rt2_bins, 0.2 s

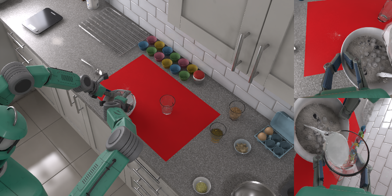R 707 -41 127, 75 26 -61, 61 9 79, 68. L 721 77 76, 60 -23 -77, -19 -97 15, 6. Camera -74 -745 1493, 49 36 -79, 59 -81 -1

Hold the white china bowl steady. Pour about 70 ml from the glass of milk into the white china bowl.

0 129 129 127 125 123 131 137 128 128 128 128 128 128 248
